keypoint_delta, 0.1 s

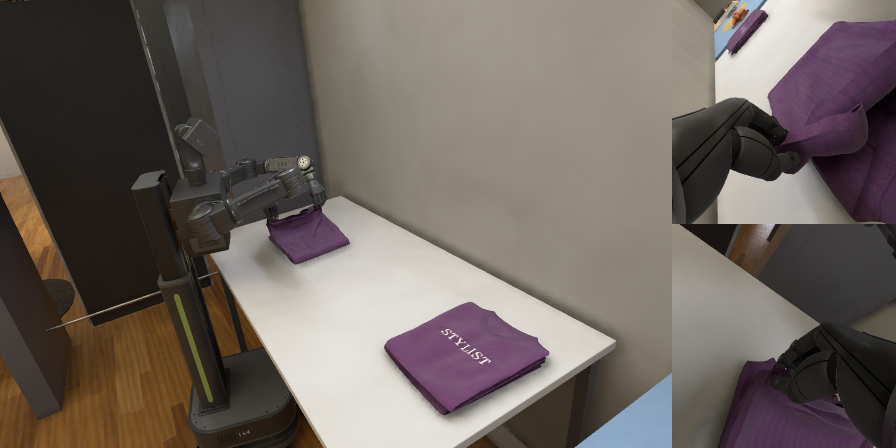R -380 695 1677, 0 100 -1, -19 1 98, 0, tips 14 37 103, 18 50 105, 4 49 104, -11 45 102, -23 46 92. L -175 694 1789, 0 100 0, -42 0 91, 2, tips 15 -35 103, 18 -50 106, 3 -49 105, -11 -44 102, -23 -45 92. Base. Camera 804, -5 41 91, 99 12 0

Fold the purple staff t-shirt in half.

R492532514501499501500499500t501515493i499489496m500497498r500500500l500500500 L492532514503500497498500504t500484493i499512495m501505497r500500500l500500500 B500500500
